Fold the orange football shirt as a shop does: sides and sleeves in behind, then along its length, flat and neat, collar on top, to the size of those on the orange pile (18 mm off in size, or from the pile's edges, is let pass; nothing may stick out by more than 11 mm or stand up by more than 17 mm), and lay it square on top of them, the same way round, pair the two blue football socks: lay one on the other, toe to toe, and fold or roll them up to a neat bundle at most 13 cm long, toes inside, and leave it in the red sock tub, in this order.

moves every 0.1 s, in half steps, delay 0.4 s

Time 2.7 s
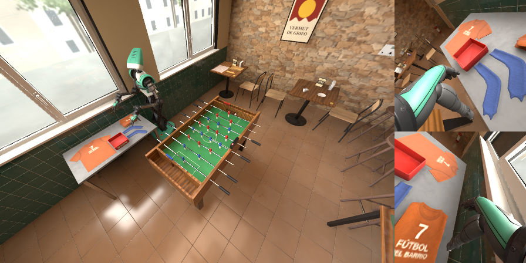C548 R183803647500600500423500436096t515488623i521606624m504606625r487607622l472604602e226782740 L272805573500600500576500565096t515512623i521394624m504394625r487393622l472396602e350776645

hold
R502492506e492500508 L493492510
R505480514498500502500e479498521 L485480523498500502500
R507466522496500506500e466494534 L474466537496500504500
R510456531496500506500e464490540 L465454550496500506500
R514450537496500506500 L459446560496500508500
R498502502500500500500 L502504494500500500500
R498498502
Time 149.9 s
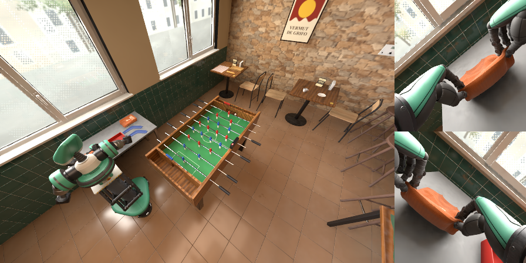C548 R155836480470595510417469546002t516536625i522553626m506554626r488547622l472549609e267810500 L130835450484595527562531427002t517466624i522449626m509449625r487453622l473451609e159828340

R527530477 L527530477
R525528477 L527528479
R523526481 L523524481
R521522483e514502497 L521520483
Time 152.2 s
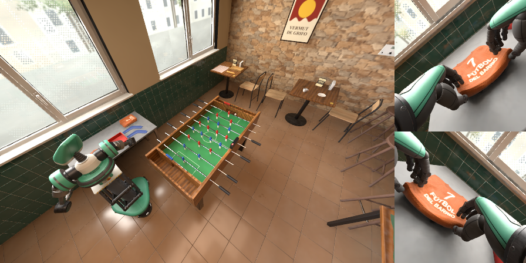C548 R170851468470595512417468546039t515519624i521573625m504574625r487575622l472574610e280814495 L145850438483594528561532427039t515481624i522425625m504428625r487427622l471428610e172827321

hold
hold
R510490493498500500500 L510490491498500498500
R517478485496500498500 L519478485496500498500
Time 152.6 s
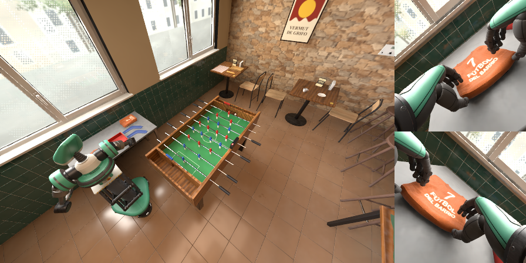C548 R170851468470595512417468546041t515519624i521575625m504575625r488575622l473577609e280814495 L145850438483594528561532427041t515481624i521425625m504425625r487425622l473423609e172827321

R515464489494500494500 L515464489494498496500
R504454498494500492500 L504454498492498492500
R488442509493500490500 L487444511491500490500
R475440517491498488500 L477440517489502487500
R469458526493488488500e467476524 L473450515488504491500
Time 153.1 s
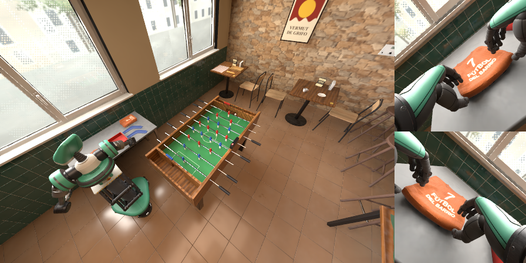C548 R173848466471595510417470546041t515519624i521575625m504575625r488575622l473577609e281813495 L148847436484595526561530427041t515481624i521425625m504425625r487425622l473423609e172826320

R462482534499476488500e477468527 L472466509490506495500
R456496544501468490500 L466478498490508497500
R447498549503466490500 L458484490490510499500
R439498557503464490500 L453486486490510499500
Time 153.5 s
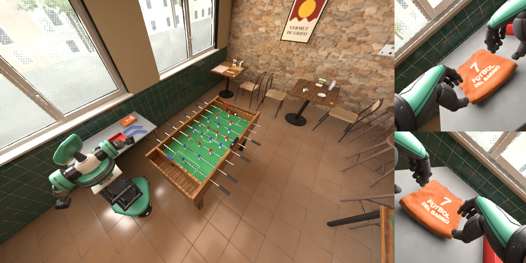C548 R169836469479598503413480545041t515519624i521575625m504575625r488575622l473577609e273810500 L144835438493598519563519425041t515481624i521425625m504425625r487425622l473423609e164829332

R435498559503462490500 L451488483490508499500
R439498559502462492500 L453492486490508499500
R443500553502464492500 L456496490490510499500
R448508547502464494500 L462498492492510498500
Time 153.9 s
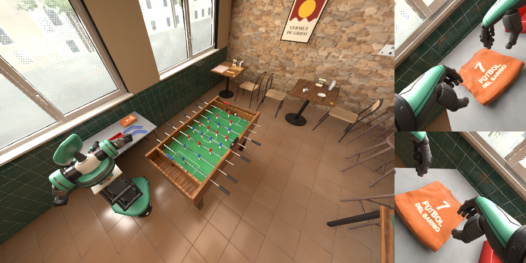C548 R158836479487599501403487521041t515519624i521575625m504575625r488575622l473577609e267804504 L136831436495599512558513419041t515481624i521425625m504425625r487425622l473423609e157825334

R452518544500464496500 L464500494496510498500
R456530538500468496500 L468504496498510498500
R460536534502470496500 L472504497496508498500
R465540528502472498500 L476506499496508500500
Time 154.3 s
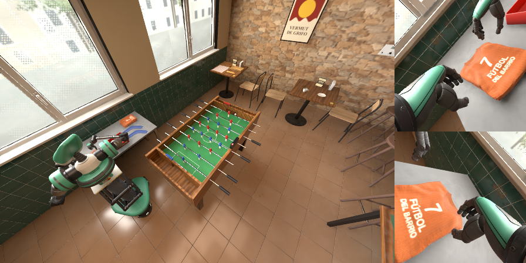C548 R146836491494600500400494494041t515519624i521575625m504575625r488575622l473577609e256800506 L127829433497600505552506415041t515481624i521425625m504425625r487425622l473423609e152822335

R471538525502476498500 L478508499498508500500
R475532521502480498500 L482506499498506498500
R481526515502484498500 L486504499
R490514507 L494504500500502500500
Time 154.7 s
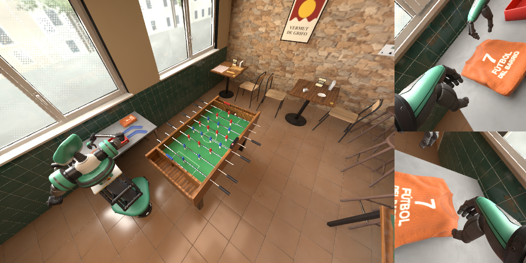C548 R137844498497600499404497471041t515519624i521575625m504575625r488575622l473577609e244800503 L121831433498600503546503411041t515481624i521425625m504425625r487425622l473423609e149820334

R498504504
hold
L500498500
R500500500
